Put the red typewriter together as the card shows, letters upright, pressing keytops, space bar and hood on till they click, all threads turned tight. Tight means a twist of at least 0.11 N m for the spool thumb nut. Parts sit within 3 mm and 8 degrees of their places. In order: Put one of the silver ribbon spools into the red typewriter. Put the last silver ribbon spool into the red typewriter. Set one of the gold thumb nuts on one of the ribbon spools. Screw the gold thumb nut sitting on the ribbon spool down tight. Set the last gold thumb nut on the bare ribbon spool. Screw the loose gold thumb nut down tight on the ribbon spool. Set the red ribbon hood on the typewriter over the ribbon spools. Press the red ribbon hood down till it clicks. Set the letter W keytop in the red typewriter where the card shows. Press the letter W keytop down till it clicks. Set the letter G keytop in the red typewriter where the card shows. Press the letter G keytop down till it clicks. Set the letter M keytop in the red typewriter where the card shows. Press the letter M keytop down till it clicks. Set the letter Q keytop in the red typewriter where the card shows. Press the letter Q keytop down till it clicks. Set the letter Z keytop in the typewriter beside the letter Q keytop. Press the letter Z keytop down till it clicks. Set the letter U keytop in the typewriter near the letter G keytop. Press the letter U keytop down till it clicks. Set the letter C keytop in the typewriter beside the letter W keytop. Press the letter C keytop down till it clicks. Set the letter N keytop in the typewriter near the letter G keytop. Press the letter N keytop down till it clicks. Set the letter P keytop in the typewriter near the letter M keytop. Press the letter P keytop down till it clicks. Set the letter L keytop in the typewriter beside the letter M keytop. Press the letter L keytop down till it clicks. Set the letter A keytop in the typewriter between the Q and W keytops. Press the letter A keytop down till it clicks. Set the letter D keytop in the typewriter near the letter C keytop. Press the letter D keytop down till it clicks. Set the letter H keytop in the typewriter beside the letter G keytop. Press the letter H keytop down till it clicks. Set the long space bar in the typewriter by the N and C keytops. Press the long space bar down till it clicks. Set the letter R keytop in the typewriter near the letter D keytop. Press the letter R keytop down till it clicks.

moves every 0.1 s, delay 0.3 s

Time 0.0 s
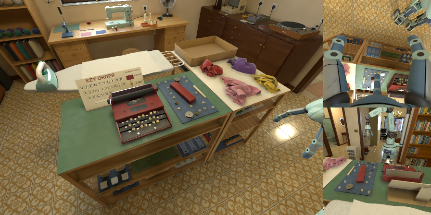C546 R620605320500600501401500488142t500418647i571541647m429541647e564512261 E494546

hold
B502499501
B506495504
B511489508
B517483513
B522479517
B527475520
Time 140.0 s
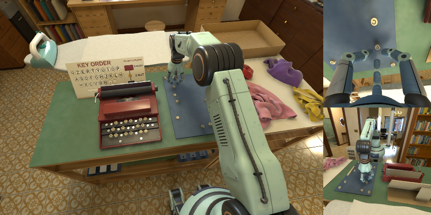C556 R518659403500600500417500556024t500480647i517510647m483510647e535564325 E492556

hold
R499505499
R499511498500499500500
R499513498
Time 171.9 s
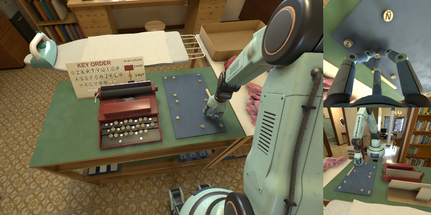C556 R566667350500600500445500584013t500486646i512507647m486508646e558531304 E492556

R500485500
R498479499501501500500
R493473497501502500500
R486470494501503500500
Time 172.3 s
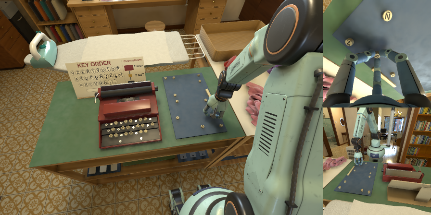C556 R566663350500600500445500584013t500486646i512507647m486508646e558528302 E492556

R478474491501503500500
R471479489501503500500
R467486488501503501500
R465491488501503501500
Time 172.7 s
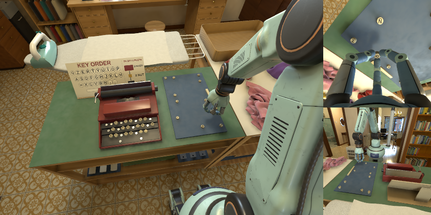C556 R560651347500600502448498586013t500486646i512507647m486508646e554520292 E492556

R464495487501503501500
R462498487501504501500
R463500488501504501500
R463500488501503501500
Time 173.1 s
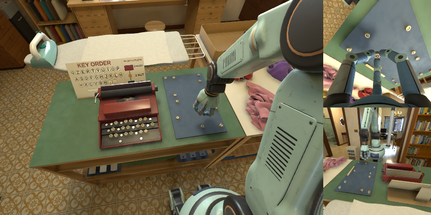C556 R545646342500600504453496588013t500486646i512507647m486508646e549516285 E492556

R463500488501503501500
R463500489501503501500
R462500491501503501500
R462500491501503501500
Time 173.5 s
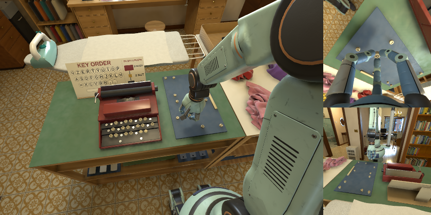C556 R529646336499600506458494590013t500486646i512507647m486508646e543515282 E492556

R461500491501503501500
R461500492501503501500
R462501494501503501500
R462501494501503501500
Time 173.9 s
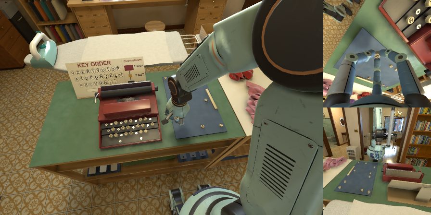C556 R511646332499600508462492592013t500486646i512507647m486508646e537515280 E492556

R461500495502503501500
R462500496502503501500
R461500497501504501500
R461500498501503501500
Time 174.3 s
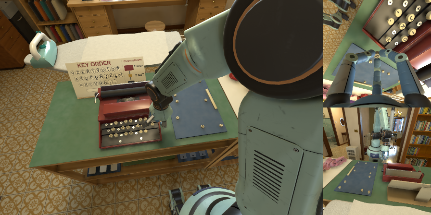C556 R495646329499599510467490594013t500486646i512507647m486508646e530517280 E492556

R461501498501503501500
R461501499501503501500
R461500500501503501500
R461500501501503501500
